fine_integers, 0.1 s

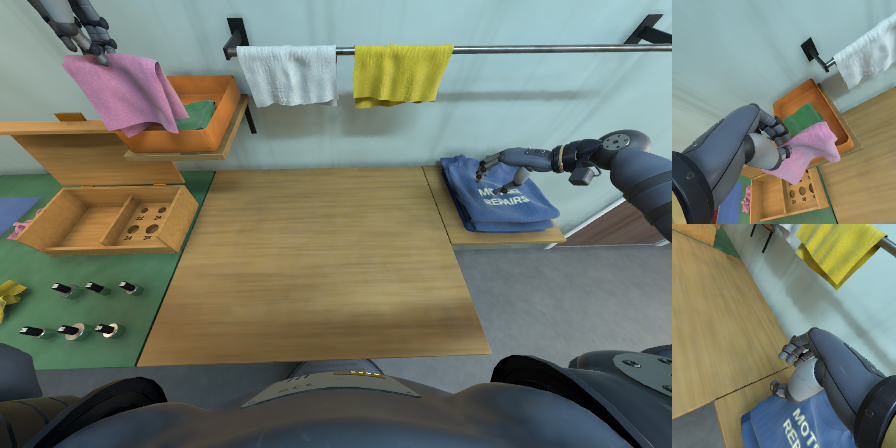R 544 -442 1023, 11 17 -98, 74 64 20, 37, tips 15 21 124, 21 72 125, 4 73 125, -13 73 122, -28 76 109. L 584 358 1317, 9 1 -100, -99 -8 -9, 1, tips 13 -41 123, 21 -58 125, 4 -57 124, -13 -55 122, -28 -55 109. Base. Head -3 54. Camera 123 -4 1456, 58 -3 -81, -5 -100 0
54437,-44172,102294,12712,28181,3152,3670,1492,2080,12415,2075,7203,12544,367,7296,12539,-1265,7343,12191,-2783,7554,10939,58352,35769,131709,-22617,20791,-1001,138,1348,-4113,12257,2144,-5758,12481,373,-5743,12435,-1297,-5461,12214,-2779,-5498,10921,0,0,0,-493,9512

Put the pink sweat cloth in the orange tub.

54392,-44182,102315,12710,28181,3158,3656,1496,2023,12416,2079,7245,12547,369,7372,12538,-1264,7393,12189,-2767,7594,10937,58909,36148,131797,-22595,20640,-1037,0,1658,-5247,11876,2071,-4939,12188,397,-5388,12277,-1280,-5345,12171,-2771,-5494,10922,-9,0,1,-479,9507
